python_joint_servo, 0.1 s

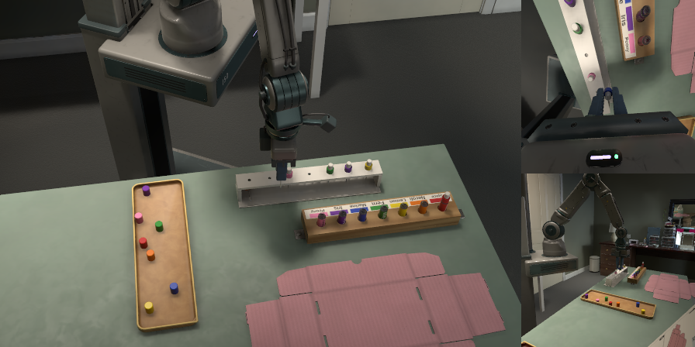R joints 34 33 -8 120 9 27 -71, 389 -276 110, 0 0 -100, 39 -92 0, 15. Torso joints 557. Base. Camera 659 -1085 1091, -24 61 -76, 93 37 0
arm.servo_j([0.588, 0.573, -0.132, 2.098, 0.154, 0.480, -1.239])
arm.gripper.move(0.015)
torso.move(0.557)
base.move(0.000, 0.000, 0.000)

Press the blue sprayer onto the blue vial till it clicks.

arm.servo_j([0.511, 0.572, -0.187, 2.038, 0.194, 0.548, -1.067])
arm.gripper.move(0.000)
